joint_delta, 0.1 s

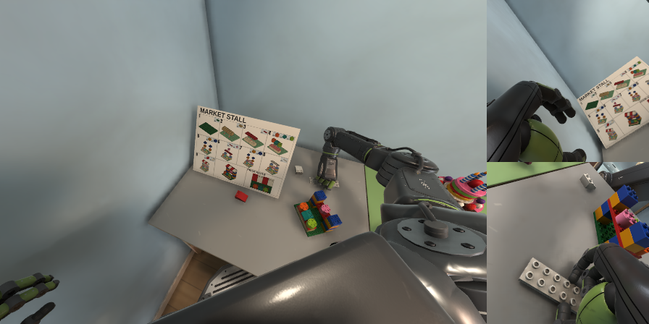R joints 47 57 -64 51 92 -102 -162, 348 -500 -1, 1 1 -100, -88 48 0, 15, tips 17 25 107, 17 67 108, 6 44 64, -9 41 57, -21 41 52. L joints 54 133 -110 135 23 58 29, 198 302 271, 55 -54 -64, -45 46 -77, 42, tips 15 -18 124, 24 -76 126, 6 -75 125, -10 -40 66, -21 -39 59. Torso joints 412. Base. Head -19 51. Camera 92 -25 636, 60 -21 -77, -32 -95 0

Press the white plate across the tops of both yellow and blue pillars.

R500545519579522480552485t500504498i501493497m500501498r499500499l500500500 L500500500500500500500500t500500500i500499500m500500500r500500500l500500499 B500500500
